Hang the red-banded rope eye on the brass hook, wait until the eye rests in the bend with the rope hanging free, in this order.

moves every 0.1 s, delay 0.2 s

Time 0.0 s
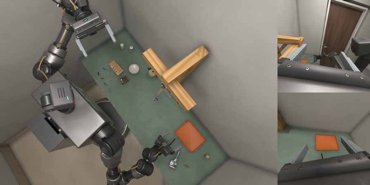C578 R559798231579550536558459430110e462791167 L463652324547509412412506453110e416703407

hold
B496500497
B484500488
B468501476
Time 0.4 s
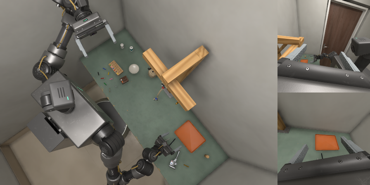C578 R559798231579550536558459430110e462791167 L463652324547509412412506453110e416703407

B455501465
R496498494 B444502458
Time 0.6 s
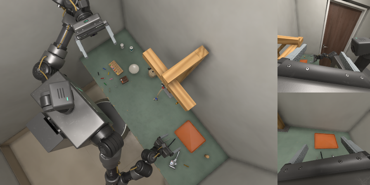C578 R556798227579550534557459429110e459791165 L463652322545509411411505455110e416703405

R496498495 L495498493 B440502455
B440503454
